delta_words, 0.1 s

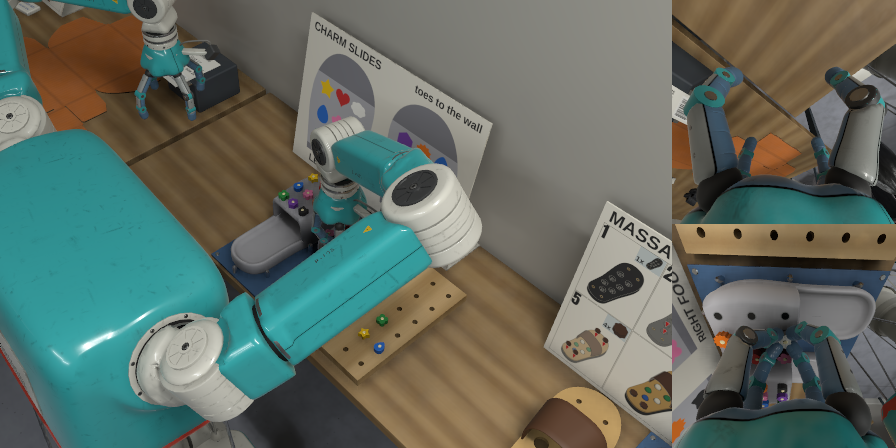R -1 988 893, 0 100 1, -100 0 3, 9, tips 0 -10 122, 12 0 122, 0 12 122, -10 0 121. L -312 918 1187, 0 100 0, 67 0 -75, 109, tips 0 61 123, 61 0 123, 0 -61 123, -61 0 123. Base. Camera 1075, -1 73 69, 100 1 0

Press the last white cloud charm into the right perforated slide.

R left 1 down 5 near 1 tipnear 1 close 9t500518489i474500482m500474482r524500484 L right 1 away 1 tipaway 0 close 1t500500500i500500500m500500500r500500500 B500500500
